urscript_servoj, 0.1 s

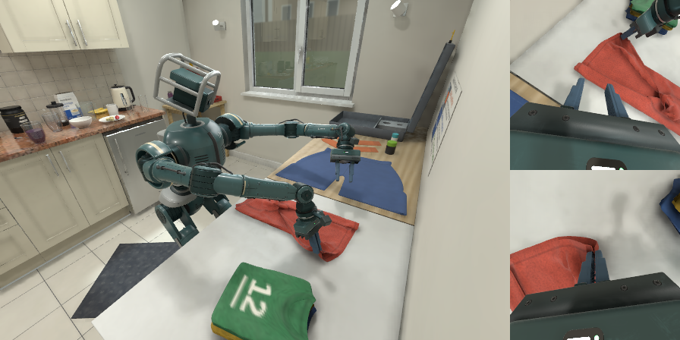R joints 101 7 -119 61 -87 62 67, 642 -63 841, 37 -7 -92, -19 -98 0, 4. L joints 85 43 -70 62 -67 74 -52, 630 228 962, 27 -64 -72, -92 -38 0, 39. Torso joints 289. Base. Camera 797 -615 1460, -51 70 -49, 82 57 -3
servoj([1.7697, 0.1177, -2.0779, 1.0611, -1.5201, 1.0809, 1.1654]) # right
rq_move(246) # right
servoj([1.4774, 0.7579, -1.2179, 1.0876, -1.1751, 1.2929, -0.8992]) # left
rq_move(165) # left
set_torso([0.289])
set_base([0.000, 0.000, 0.0000])

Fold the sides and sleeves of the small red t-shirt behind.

servoj([1.7860, 0.1000, -2.0701, 1.0472, -1.5298, 1.0784, 1.1579]) # right
rq_move(241) # right
